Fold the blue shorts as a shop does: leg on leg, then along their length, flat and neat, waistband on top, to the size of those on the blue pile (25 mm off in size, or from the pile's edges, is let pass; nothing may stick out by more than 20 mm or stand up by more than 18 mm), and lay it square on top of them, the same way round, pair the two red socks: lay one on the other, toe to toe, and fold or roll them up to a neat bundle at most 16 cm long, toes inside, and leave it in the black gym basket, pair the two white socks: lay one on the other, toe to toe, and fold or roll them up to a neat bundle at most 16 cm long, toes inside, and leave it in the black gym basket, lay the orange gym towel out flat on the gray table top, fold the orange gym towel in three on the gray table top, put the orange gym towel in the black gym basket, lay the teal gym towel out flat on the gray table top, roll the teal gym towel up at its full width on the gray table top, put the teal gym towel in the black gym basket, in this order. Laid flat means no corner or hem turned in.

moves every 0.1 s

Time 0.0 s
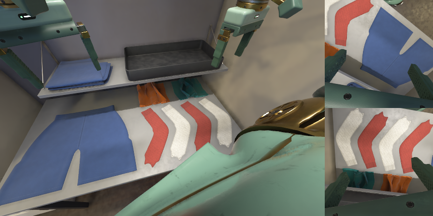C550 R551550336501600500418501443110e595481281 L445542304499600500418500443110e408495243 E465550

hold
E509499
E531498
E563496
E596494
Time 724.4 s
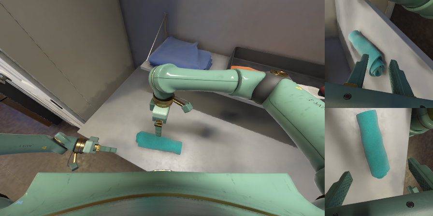C556 R498615300496598483477482404101e572562302 L441650283586552499450583523036e369558260 E500556

R496520500
R495522500
R495525500
R495528500501500500503
R495530499
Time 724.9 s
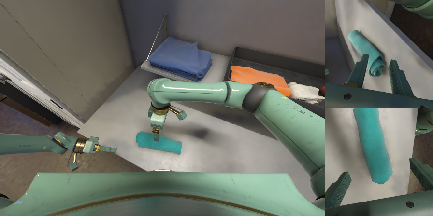C556 R495628300496598483477483404104e569570299 L441650283586552499450583523036e369558260 E500556

R495531499500501500500
R495532499e492523488
R496533499
R496533498
R497532498
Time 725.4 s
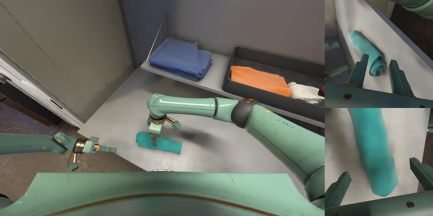C556 R493646299496598482476482405104e564582293 L441650283586552499450583523036e369558260 E500556

R498530498
R498529497
R499527496
R499523496
R499519497
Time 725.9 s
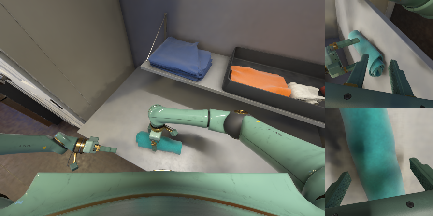C556 R492662297496598483476482404104e561589287 L441650283586552499450583523036e369558260 E500556

R500516498
R500510499
hold
hold
hold
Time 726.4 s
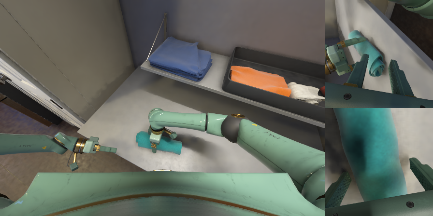C556 R492667297496598483476483404104e559591286 L441650283586552499450583523036e369558260 E500556

R500499500500500500490
R500500500500500500478
hold
R500501500500500500488
hold
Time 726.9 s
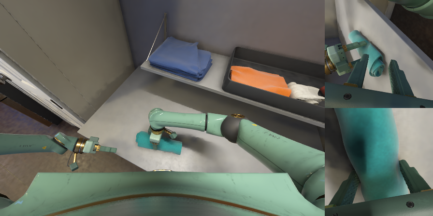C556 R492667297496598483476483404070e559591286 L441650283586552499450583523036e369558260 E500556

R500501500500500500490
R500501500500500500490
R500501499500500500496
R500500499
R500500500501500500490
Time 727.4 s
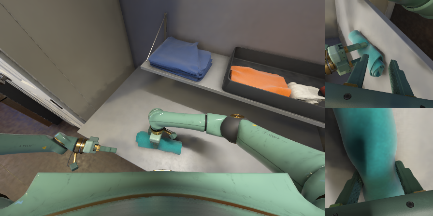C556 R491667297496598483476483404049e559591285 L441650283586552499450583523036e369558260 E500556

hold
hold
R500501499500500500490
R500501499500500500490
hold
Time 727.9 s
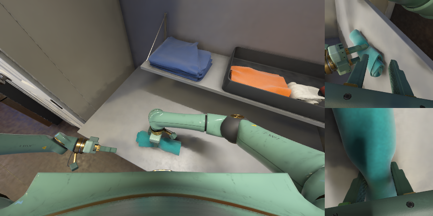C556 R491668297496599484476483404040e559591285 L441650283586552499450583523036e369558260 E500556

R500500500500500500490
R500501500500500500490
R500501500500500500496
hold
hold
hold
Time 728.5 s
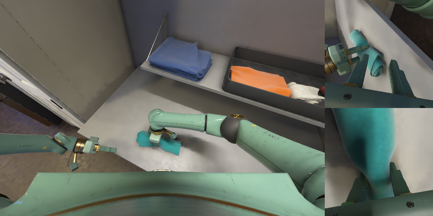C556 R491668297496599484476483404034e559591285 L441650283586552499450583523036e369558260 E500556

R500500500500500500490
R500500500500500500490
hold
hold
hold
R500500500500500500508
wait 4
R501496500
